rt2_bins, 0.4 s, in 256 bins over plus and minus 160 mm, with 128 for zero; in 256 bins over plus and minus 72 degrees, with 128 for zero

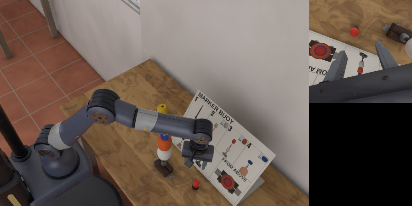R 453 -424 187, -1 0 -100, -64 77 1, 56. Base. Camera -56 -819 1302, 40 51 -77, 79 -62 0

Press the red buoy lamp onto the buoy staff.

0 135 115 69 128 128 144 126 128 128 128
